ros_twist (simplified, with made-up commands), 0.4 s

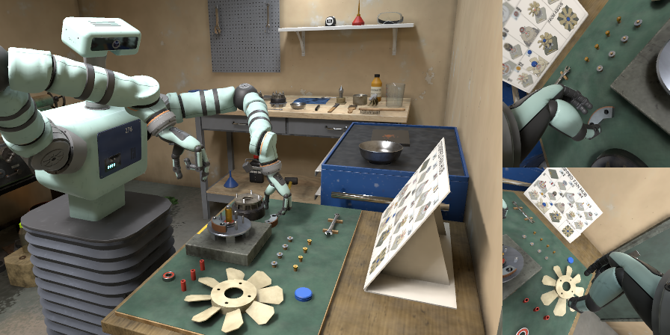R 429 -167 275, 0 0 -100, 100 0 0, 31, tips 12 9 104, 13 69 105, 5 37 62. L 505 153 63, -34 2 -94, -94 5 34, 30, tips 12 -18 104, 20 -61 106, 6 -60 105. Base. Camera 885 -912 583, -37 87 -32, 93 37 -4

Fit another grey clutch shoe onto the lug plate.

right_twist: {linear: {x: 0.000, y: 0.000, z: 0.000}, angular: {x: 0.00, y: 0.00, z: 0.00}}
right_gripper: {position: 0.031}
right_thumb: {thumb_x: 0.000, thumb_y: 0.000, thumb_z: 0.000}
right_index: {index_x: 0.000, index_y: 0.000, index_z: 0.000}
right_middle: {middle_x: 0.000, middle_y: 0.000, middle_z: 0.000}
left_twist: {linear: {x: 0.000, y: 0.001, z: -0.004}, angular: {x: -0.01, y: 0.01, z: 0.00}}
left_gripper: {position: 0.030}
left_thumb: {thumb_x: 0.000, thumb_y: 0.000, thumb_z: 0.000}
left_index: {index_x: 0.000, index_y: 0.000, index_z: 0.000}
left_middle: {middle_x: 0.000, middle_y: 0.000, middle_z: 0.000}
cmd_vel: {linear: {x: 0.000, y: 0.000}, angular: {z: 0.000}}
